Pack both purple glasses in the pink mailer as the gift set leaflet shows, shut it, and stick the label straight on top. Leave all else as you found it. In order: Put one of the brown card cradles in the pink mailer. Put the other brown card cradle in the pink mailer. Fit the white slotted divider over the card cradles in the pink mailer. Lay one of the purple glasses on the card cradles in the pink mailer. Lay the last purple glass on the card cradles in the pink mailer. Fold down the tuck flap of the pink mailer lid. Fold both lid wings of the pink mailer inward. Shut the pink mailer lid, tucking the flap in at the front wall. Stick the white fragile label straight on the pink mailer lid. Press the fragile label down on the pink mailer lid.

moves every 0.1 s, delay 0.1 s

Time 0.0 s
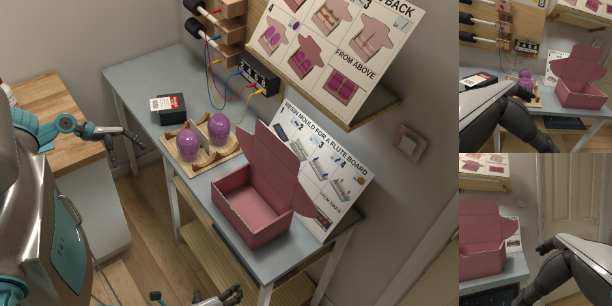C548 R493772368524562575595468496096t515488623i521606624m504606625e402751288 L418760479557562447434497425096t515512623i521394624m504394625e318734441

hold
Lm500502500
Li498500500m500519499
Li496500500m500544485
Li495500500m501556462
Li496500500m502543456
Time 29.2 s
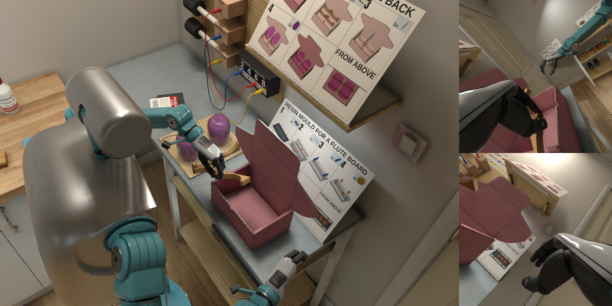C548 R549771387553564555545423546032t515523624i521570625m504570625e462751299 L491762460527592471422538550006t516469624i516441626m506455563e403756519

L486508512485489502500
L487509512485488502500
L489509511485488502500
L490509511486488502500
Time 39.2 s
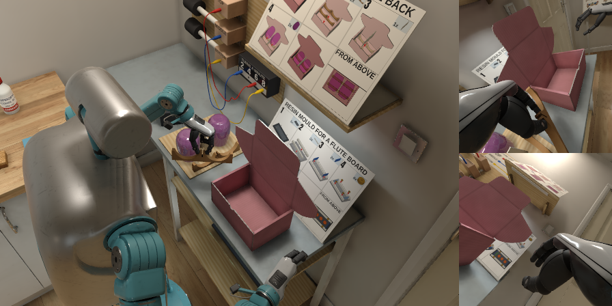C548 R549771387553564555545423546032t515523624i521570625m504570625e462751299 L479762486497598480400498504007t516470624i516439626m507456563e405762513

L511491476498518497500
L514492476499519497500
L517494476500519496500
L519496475500519496500
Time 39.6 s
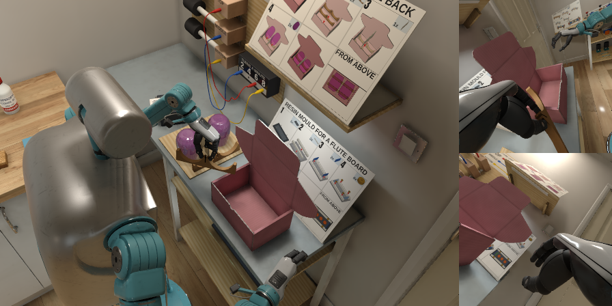C548 R549771387553564555545423546032t515523624i521570625m504570625e462751299 L484758476495598479405502532007t516470624i516439626m507456563e414761513

L521497475501518496500
L524498474503518496500
L527500473504518496500
L529501471505518495500
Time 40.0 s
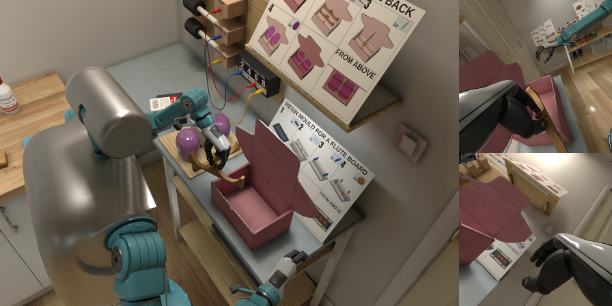C548 R549771387553564555545423546032t515523624i521570625m504570625e462751299 L493757465495598482418506556007t516470624i516439626m507456563e427758509

L531503470506517495500e536491480
L533504467508516495500e537487478
L533507466509515496500e534479487
L524514475507510497500e521481497
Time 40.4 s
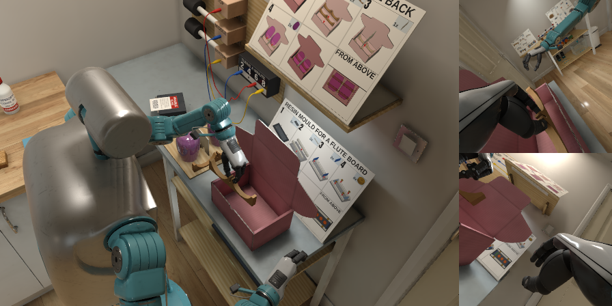C548 R549771387553564555545423546032t515523624i521570625m504570625e462751299 L506758453498600493435504576007t516470624i516439626m507456563e443754502

L514520487504505498500e507491503
L505515496501502498500e500498504
hold
L500500500
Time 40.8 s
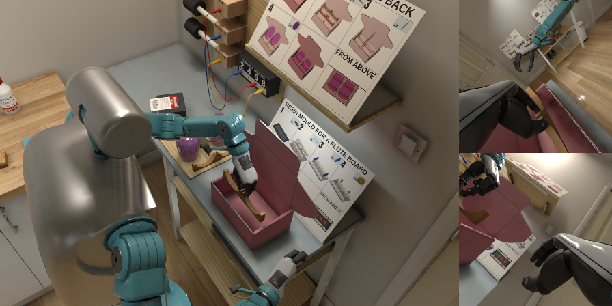C548 R549771387553564555545423546032t515523624i521570625m504570625e462751299 L514764446500600500444500583007t516470624i516439626m507456563e449748501

hold
hold
hold
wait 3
L501510500499500500500
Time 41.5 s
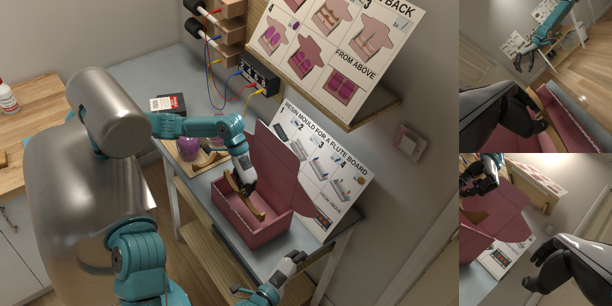C548 R549771387553564555545423546032t515523624i521570625m504570625e462751299 L514765446501600500444501583007t516470624i516439626m507456563e449749501

L501521500
L501530500499500499500
L501534500
L500537500
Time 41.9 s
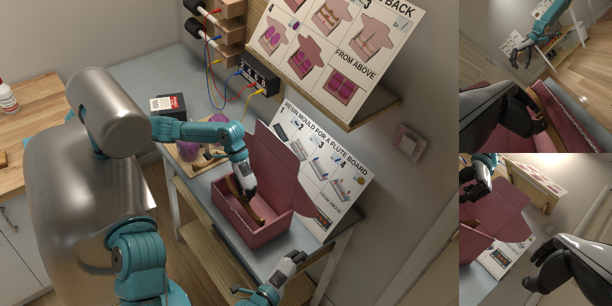C548 R549771387553564555545423546032t515523624i521570625m504570625e462751299 L514774446501600498444502583007t516470624i516439626m507456563e446752501

L499537500
L500532501
L500526500
L500520500
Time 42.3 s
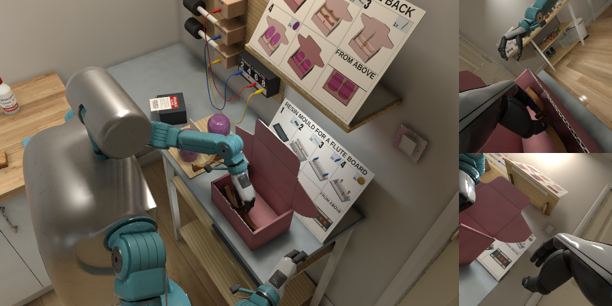C548 R549771387553564555545423546032t515523624i521570625m504570625e462751299 L514787446501600498444502583007t516470624i516439626m507456563e441757499

L500515500t502490497i501510497m500499500
L500507500t500497499i500503499
Lt500501500i500499500m500501500
Li500499500m500501500
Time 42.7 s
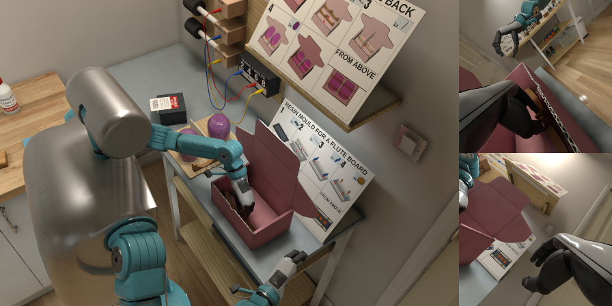C548 R549771387553564555545423546032t515523624i521570625m504570625e462751299 L514794446502600498444502583009t516471624i515439626m507455563e439759498

Lt500502500i500498500
Lt500502500i500498500
Lt500505500i500493500m500500502
Lm500500504
Lt500502500i500496500m499500508
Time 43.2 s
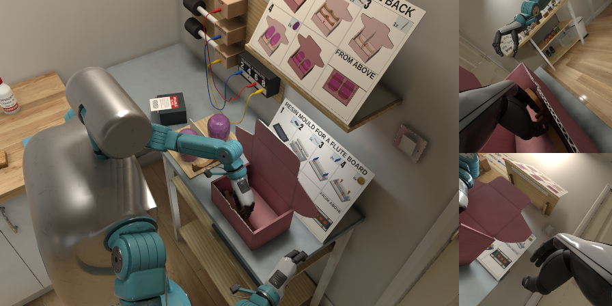C548 R549771387553564555545423546032t515523624i521570625m504570625e462751299 L514794446502600498444502583013t516474624i516435626m507456563e439759498

Lm499500508
hold
hold
Lm500500502
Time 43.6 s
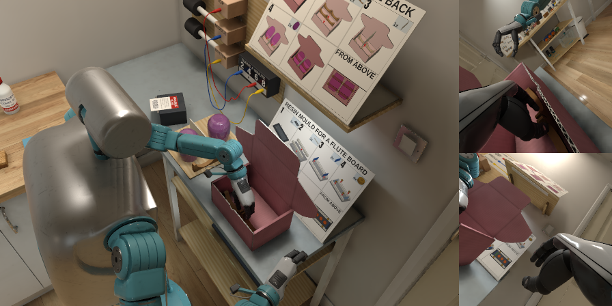C548 R549771387553564555545423546032t515523624i521570625m504570625e462751299 L514794446502600498444502583017t516476624i516431626m506457572e439759498

Lm500500502
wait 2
L500486500
L500471500
L500459500
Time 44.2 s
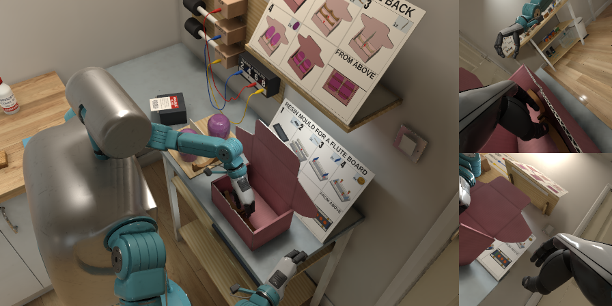C548 R549771387553564555545423546032t515523624i521570625m504570625e462751299 L514790446502600498444502583017t516476624i516431626m506457574e439758499

L500453500
L500448500
L499448502500499501500t499501500i499499499
L493458510501493502500
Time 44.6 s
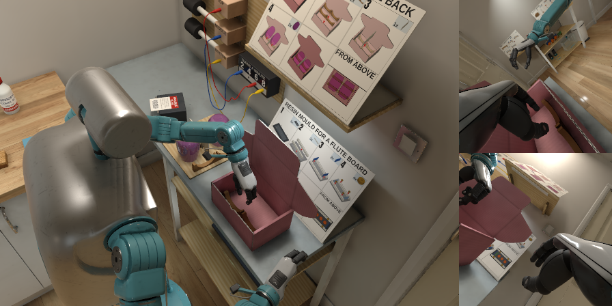C548 R549771387553564555545423546032t515523624i521570625m504570625e462751299 L514772446502600498444502583017t516476624i516431626m506457574e445752501

L487471520503487503500
L483484527504484503500i500499500
L482491528504482503500
L482495529504481503500
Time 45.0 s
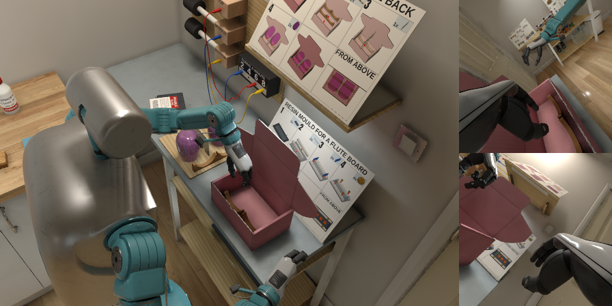C548 R549771387553564555545423546032t515523624i521570625m504570625e462751299 L508758455498600503429497570018t515477624i515430625m506456574e446747507

L483495529504482503500
L484495529504482503500
L485495530505482503500
L485495530505482502500e486489519
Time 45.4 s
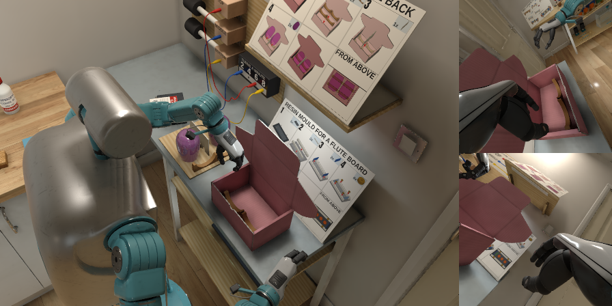C548 R549771387553564555545423546032t515523624i521570625m504570625e462751299 L501756467493600507413491548018t515477624i515430625m506456574e439746514

L486495531505481501500e484480525
L486497532505481501500e482479525
L487499532505482501500e483486519
L488501531505482500500e483490515
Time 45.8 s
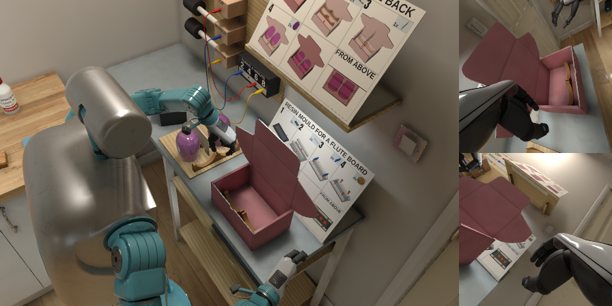C548 R549771387553564555545423546032t515523624i521570625m504570625e462751299 L495754479489599511404487524018t515477624i515430625m506456574e432740523

L490502531506482499500e482486516
L491504531506482499500e482488513
L493506531505482498500
L495508529504481498500
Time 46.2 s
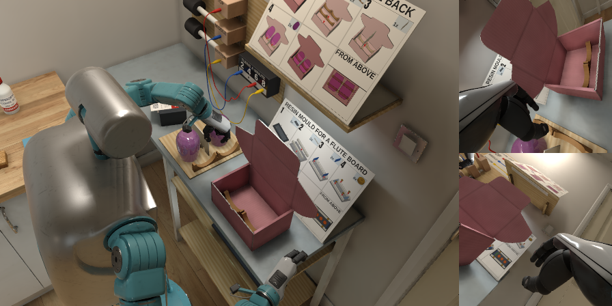C548 R549771387553564555545423546032t515523624i521570625m504570625e462751299 L490755495486598516401487493018t515477624i515430625m506456574e424735529

L497510526504481497500
L499510523505482497500
L500511521505482497500
L503510518504482496500
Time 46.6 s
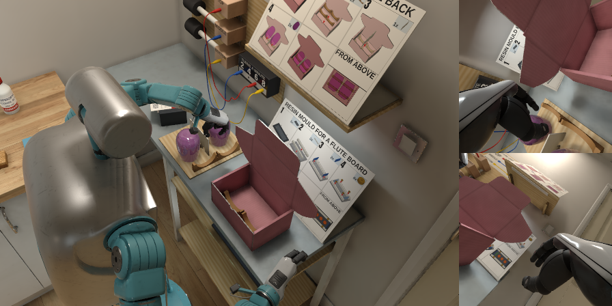C548 R549771387553564555545423546032t515523624i521570625m504570625e462751299 L489760506486597518406493466018t515477624i515430625m506456574e419736531

L504512514504483496500
L504521509503487497500
L503530505502491498500
L502531502
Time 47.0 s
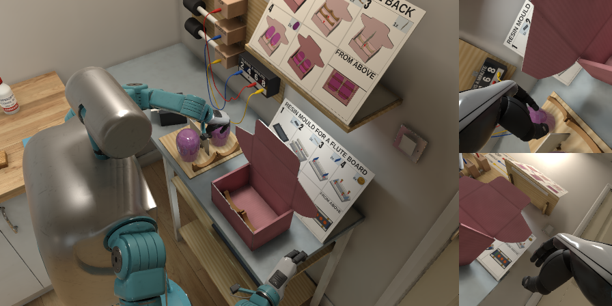C548 R549771387553564555545423546032t515523624i521570625m504570625e462751299 L490767511486597520416499446018t515477624i515430625m506456574e419739529

L501526501
L500515500
hold
hold
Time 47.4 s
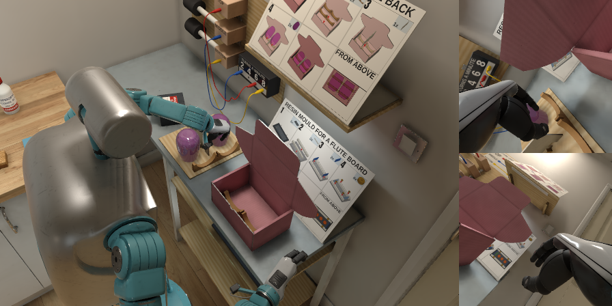C548 R549771387553564555545423546032t515523624i521570625m504570625e462751299 L491776511486597520417500444018t515477624i515430625m506456574e417743527

hold
L500500500500499500500
hold
L500500500500500500500
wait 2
L500510500
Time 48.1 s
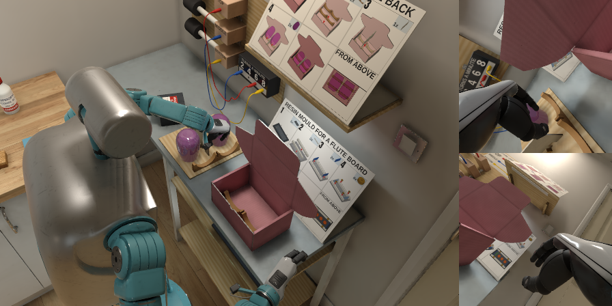C548 R549771387553564555545423546032t515523624i521570625m504570625e462751299 L491776511486597520417500444018t515477624i515430625m506456574e417743527

L500519499e495503500
L499524499
L499523500
L500520500500500499500
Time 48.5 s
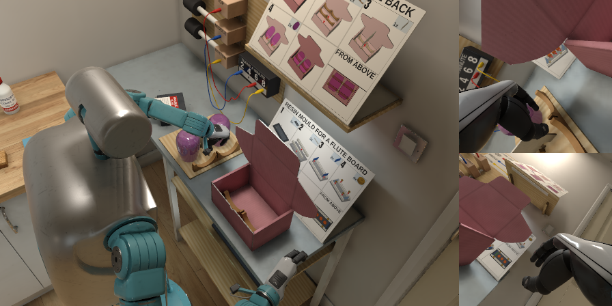C548 R549771387553564555545423546032t515523624i521570625m504570625e462751299 L490784511486597520417499444018t515477624i515430625m506456574e415745527

L500517500
L500515500
L500514500
L500508500
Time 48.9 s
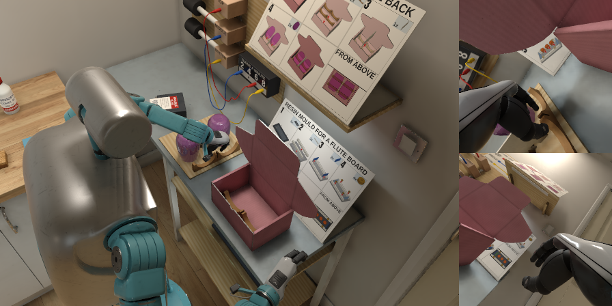C548 R549771387553564555545423546032t515523624i521570625m504570625e462751299 L490791511486597520417500444018t515477624i515430625m506456574e413747525

hold
hold
Lt500497500i500502500
Lt500495500i500504500
hold
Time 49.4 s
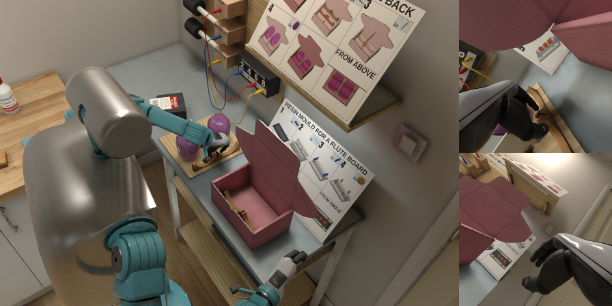C548 R549771387553564555545423546032t515523624i521570625m504570625e462751299 L491792511487597520417500444017t515476624i515430625m506456574e413748525

Lt500496500i500504500
Lt500496500i500504500
Lt500496500i500504500
Lt500496500i500504500
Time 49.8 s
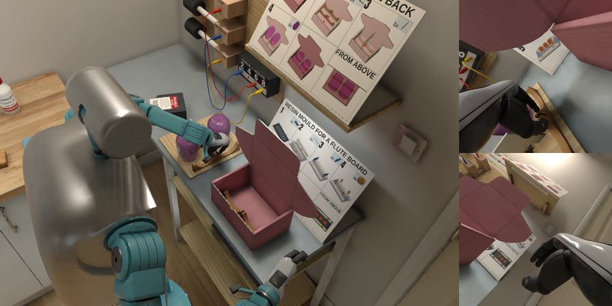C548 R549771387553564555545423546032t515523624i521570625m504570625e462751299 L490792511487597520417500444009t515470624i516435625m506457574e413748525

Lt500496500i500504500
Lt500498499i500503499
Lt501493498i501507498m500500498
Lt501488496i502512496m500500497
hold
Lt501487496i502512496m500500497
Lm500500497
Lm500500497
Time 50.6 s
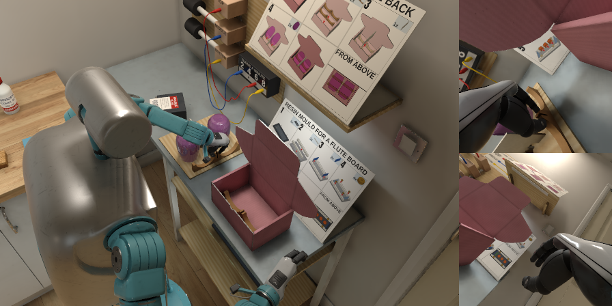C548 R549771387553564555545423546032t515523624i521570625m504570625e462751299 L490792511487597520417500444005t515468624i516438625m506456571e413748525

Lm500500497
hold
Lm500500497
hold
Lm500500497
hold
L500498500
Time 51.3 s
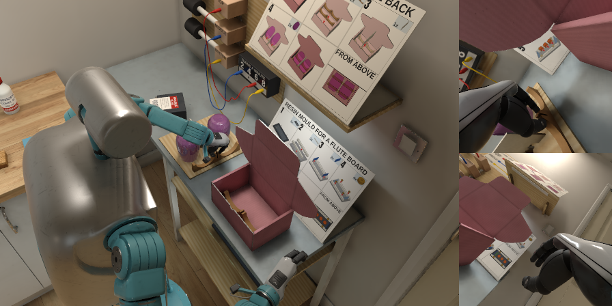C548 R549771387553564555545423546032t515523624i521570625m504570625e462751299 L490792511487597520417500444005t515468624i516438625m506456565e413748525

L500487500m500499498
L500474500
L500464501
L500460500
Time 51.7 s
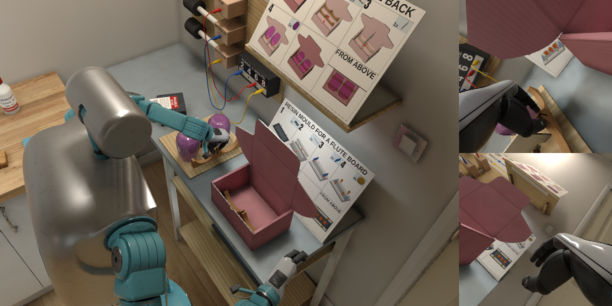C548 R549771387553564555545423546032t515523624i521570625m504570625e462751299 L490785511487597520417500444006t515467624i516438625m506455563e414746526

L500458500e512485507
L500458499e513484506
L496458499499501502500e512484506
L491459497498503503500e509478509
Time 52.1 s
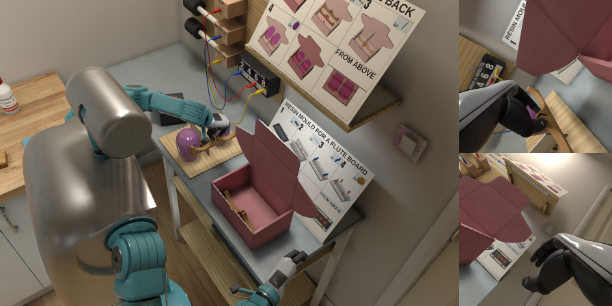C548 R549771387553564555545423546032t515523624i521570625m504570625e462751299 L490767511487597520417500444006t515467624i516438625m506455562e418741528

L480463492495507506500e499468516
L472469487493511508500e491462518
L473477483492514508500e488465516
L480484480492516507500e489470512
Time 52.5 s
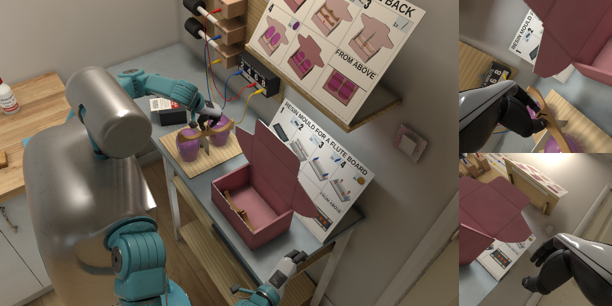C548 R549771387553564555545423546032t515523624i521570625m504570625e462751299 L481752507481597515411489455006t515467624i516438625m506455562e418728534

L488490478493517505500e493475508
L494493477493518503500e497484504
L499496476494518501500e501494501
L503498477495518500500
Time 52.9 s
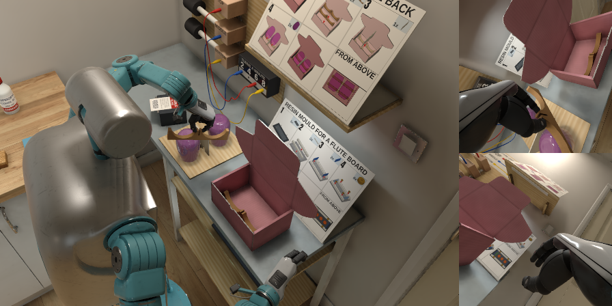C548 R549771387553564555545423546032t515523624i521570625m504570625e462751299 L476748497478597511404481480006t515467624i516438625m506455562e415718538

L507500477495519499500
L510500477496519498500
L513501477497519497500
L516501478497518497500
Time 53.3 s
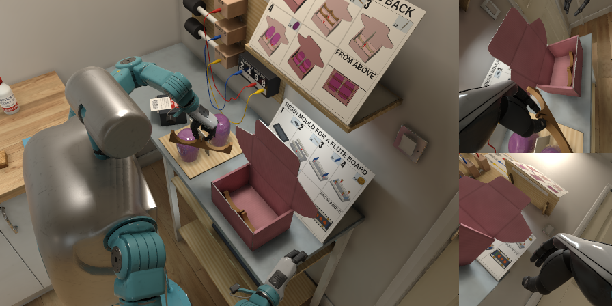C548 R549771387553564555545423546032t515523624i521570625m504570625e462751299 L480747487483598511402482509006t515467624i516438625m506455562e418719537

L519501478497518496500
L522501478498518495500
L525501478499518494500e520512489
L527500479499518494500t502488497
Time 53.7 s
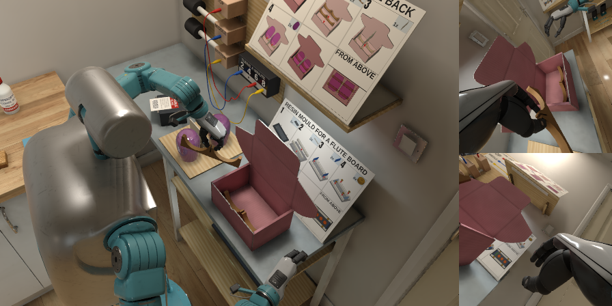C548 R549771387553564555545423546032t515523624i521570625m504570625e462751299 L487748479491599511406488532006t515467624i516438625m506455562e425722534

L530500478500518494500
L533501477500518494500
L536502477501518493500
L539502476502518493500
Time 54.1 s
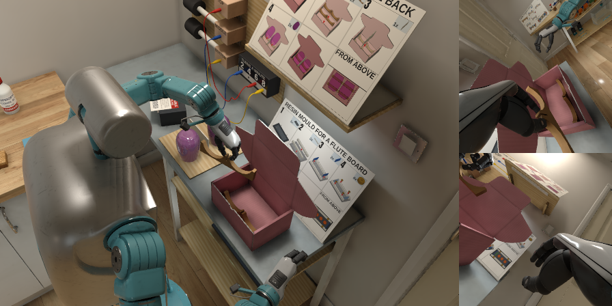C548 R549771387553564555545423546032t515523624i521570625m504570625e462751299 L503748468504599512419496559006t516467624i516438625m506455562e435726528

L541503475503518493500
L542507475503517493500
L536519479502514494500
L527530484502510496500
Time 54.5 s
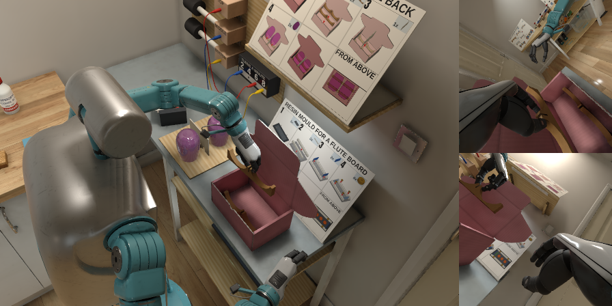C548 R549771387553564555545423546032t515523624i521570625m504570625e462751299 L518750459515598513435500576006t516467624i516438625m506455562e448726518

L515533491501505497500
L505528497
L500516501
L499506501500500500500
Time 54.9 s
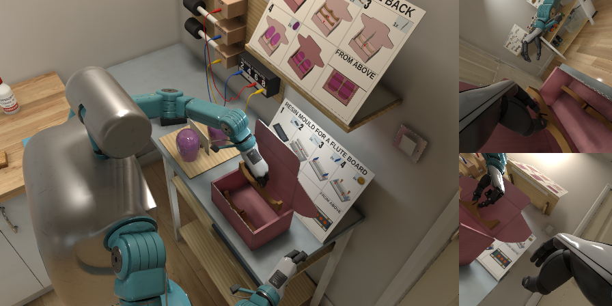C548 R549771387553564555545423546032t515523624i521570625m504570625e462751299 L526763455520597513442501582006t516467624i516438625m506455562e451732513

hold
hold
hold
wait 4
L501510501501500500500
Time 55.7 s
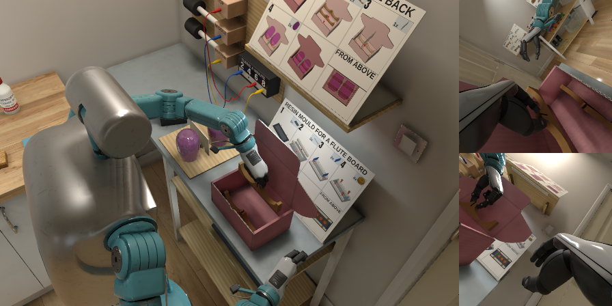C548 R549771387553564555545423546032t515523624i521570625m504570625e462751299 L526764455520597513442501582006t516467624i516438625m506455562e450733513

L501521501
L501530500
L500534500
L500537500
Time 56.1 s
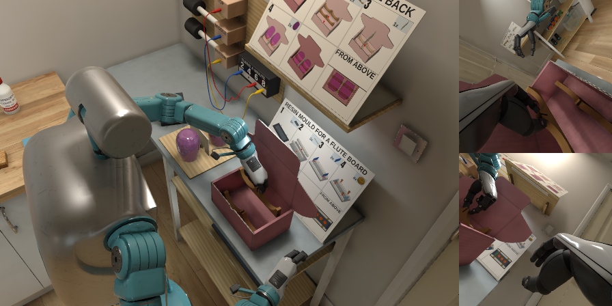C548 R549771387553564555545423546032t515523624i521570625m504570625e462751299 L526771455520597514442500582006t516467624i516438625m506455562e449736512

L500537500
L500533500
L500527500
L500520500
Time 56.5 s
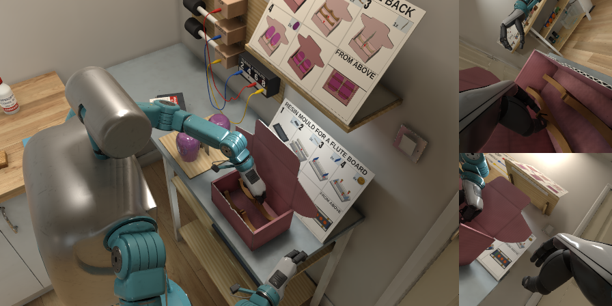C548 R549771387553564555545423546032t515523624i521570625m504570625e462751299 L526788455520597514442500582006t516467624i516438625m506455562e446743510

L499515500t502491497i501508497
L500507500t500497499i500503499
Lt500501500i500499500
Lt500501500i500499500
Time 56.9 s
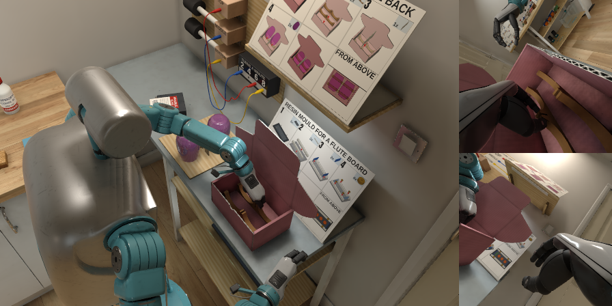C548 R549771387553564555545423546032t515523624i521570625m504570625e462751299 L526793455520597514442500582007t516468624i516437625m506455562e445745509

L500500500t500502500i500498500
Lt500502500i500498500
Lt500506500i500496500m500500502
Lm500501506
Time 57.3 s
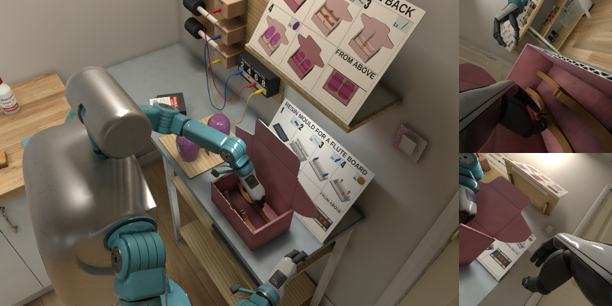C548 R549771387553564555545423546032t515523624i521570625m504570625e462751299 L526793455520597514442500582010t516470624i516435625m506455562e445745509

Lm500502507
Li499499500m500501508
Li499499500m500500506
hold
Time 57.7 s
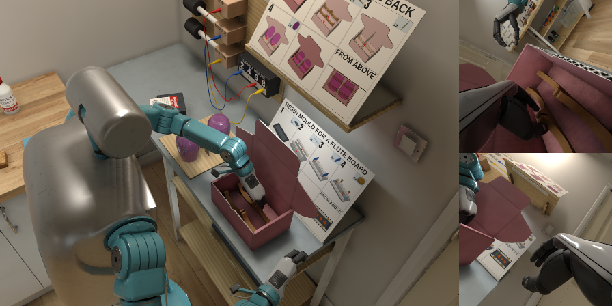C548 R549771387553564555545423546032t515523624i521570625m504570625e462751299 L526793455520597514442500582015t516475624i516432625m506457571e445746509

Lm500500502
hold
Lm500500501
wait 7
Lt500495500i500504500
hold
Li500504500
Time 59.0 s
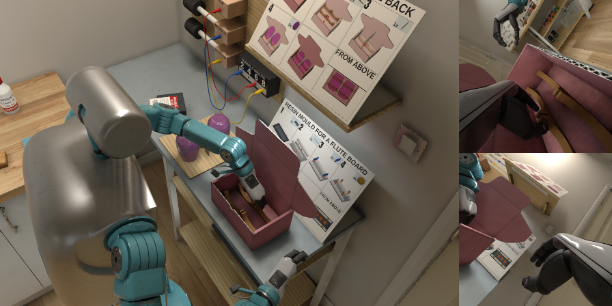C548 R549771387553564555545423546032t515523624i521570625m504570625e462751299 L526793455520597514442500582013t516473624i515432625m506457574e445746509

Lt499496500i500504500
Lt499497500i500504500
Lt499497500i500504500
Lt500496500i500501500
